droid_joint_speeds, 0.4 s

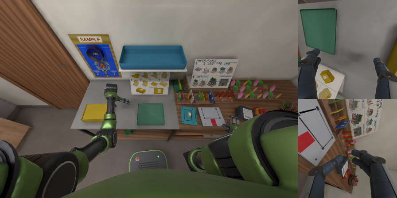R joints 77 0 98 22 -78 -48, 327 -686 968, 82 -46 -34, 29 -17 94, 20, tips 0 -19 145, 12 18 147, -12 18 147. L joints -1 19 82 -17 -99 -96, 578 193 923, -3 -39 -92, 6 92 -39, 126, tips 0 75 145, 12 -74 147, -12 -74 146. Torso joints 733. Base. Head -6 57. Camera 103 -9 1725, 54 -5 -84, -10 -99 0

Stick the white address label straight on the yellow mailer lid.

[0.00, 0.00, 0.00, 0.00, 0.00, 0.00, 0.84, 0.000, 0.000, 0.000, 0.000, 0.000, 0.000, 0.000, 0.000, 0.000, 0.00, 0.00, 0.00, 0.00, 0.00, 0.00, 0.00, 0.000, 0.000, 0.000, 0.000, 0.000, 0.000, 0.000, 0.000, 0.000, 0.000, -0.028, -0.267, 0.004, 0.00, 0.00]
